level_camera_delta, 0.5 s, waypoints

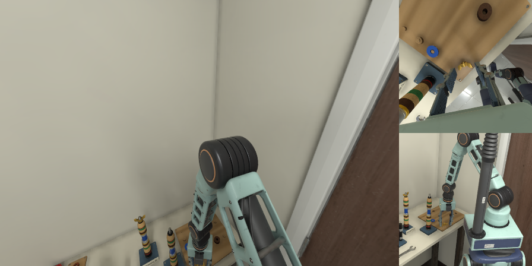R 3 767 331, 0 100 5, 99 0 -12, 56. Base. Camera 800, 0 38 93, 100 0 0

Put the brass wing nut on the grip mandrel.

R498500497518500498500 B500500500
